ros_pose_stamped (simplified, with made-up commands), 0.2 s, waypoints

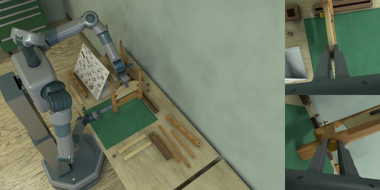R 428 -84 855, 100 -1 0, 0 -50 87, 25. L 576 -84 1020, 20 0 -98, 0 -100 0, 9. Base. Camera 5 -1095 2448, 35 49 -80, 83 -56 2
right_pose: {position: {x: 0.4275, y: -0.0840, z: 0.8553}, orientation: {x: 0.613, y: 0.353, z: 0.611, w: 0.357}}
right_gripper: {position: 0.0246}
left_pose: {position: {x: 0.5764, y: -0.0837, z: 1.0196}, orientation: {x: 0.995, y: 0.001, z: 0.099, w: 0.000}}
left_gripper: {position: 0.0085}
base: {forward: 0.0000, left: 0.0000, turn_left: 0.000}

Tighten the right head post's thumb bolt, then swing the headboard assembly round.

right_pose: {position: {x: 0.4279, y: -0.0839, z: 0.8555}, orientation: {x: 0.693, y: 0.150, z: 0.689, w: 0.153}}
right_gripper: {position: 0.0000}
left_pose: {position: {x: 0.5765, y: -0.0838, z: 1.0196}, orientation: {x: 0.995, y: 0.001, z: 0.098, w: 0.001}}
left_gripper: {position: 0.0002}
base: {forward: -0.0001, left: 0.0002, turn_left: 0.000}
